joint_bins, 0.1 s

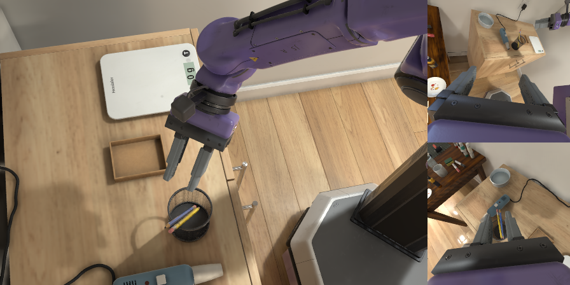R joints 156 2 -61 131 107 -69 67, 382 -490 238, 70 10 -70, 14 -99 0, 30. L joints 149 33 33 109 21 -46 135, 479 35 321, 6 -77 -64, -90 -31 30, 94. Torso joints 753. Camera 612 -340 952, -39 -18 -90, -54 84 7

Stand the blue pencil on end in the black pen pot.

126 120 121 126 129 117 140 80 129 128 128 128 128 128 129 255 127
